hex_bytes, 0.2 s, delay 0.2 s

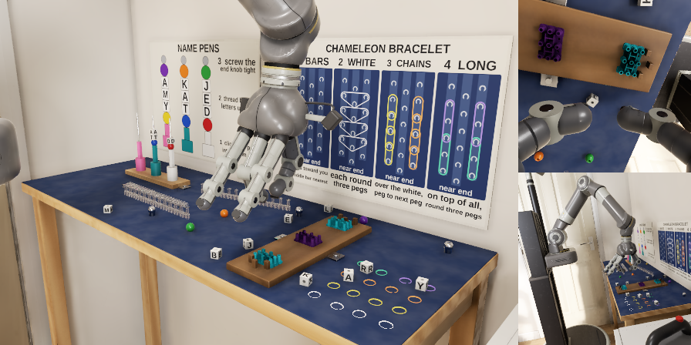R 14 234 712, -10 100 -3, -54 -7 -84, 21, tips 0 -23 158, 30 123 159, 0 21 160, -30 124 157. Base. Camera 336, 0 26 97, 100 0 0

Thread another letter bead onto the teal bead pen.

9CE89E91E7E67408A6D77800800800800800800800800800800800800800800800
